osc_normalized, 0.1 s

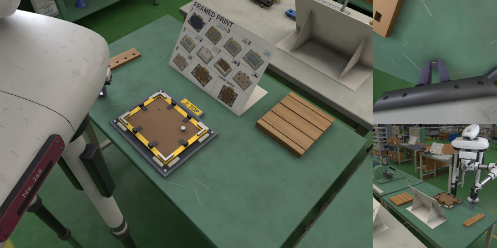R 605 133 15, 0 -1 -100, 25 -97 1, 17. Base. Camera -121 -432 931, 58 16 -80, 28 -96 1

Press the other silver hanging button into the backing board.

[-0.008, -0.041, 0.075, 0.000, 0.000, -0.028, 1.00, 0.000, 0.000, 0.000]
